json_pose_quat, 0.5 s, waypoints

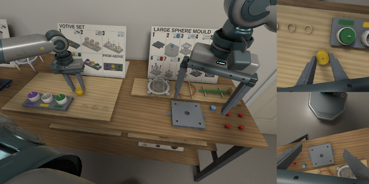R 442 -3 1097, 0 0 -100, 0 100 0, 128. L 422 558 913, 0 0 -100, -57 82 0, 39. Base. Camera 126 40 1407, 61 32 -72, 47 -88 0
{"right": {"position": [0.442, -0.003, 1.097], "rotation": [0.001, 0.000, -1.000, 0.001], "gripper": 0.128}, "left": {"position": [0.422, 0.558, 0.913], "rotation": [0.001, 0.300, -0.954, 0.001], "gripper": 0.039}, "base": [0.000, 0.000, 0.000]}

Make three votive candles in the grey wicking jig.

{"left": {"position": [0.420, 0.559, 0.931], "rotation": [0.002, 0.300, -0.954, 0.001], "gripper": 0.034}}
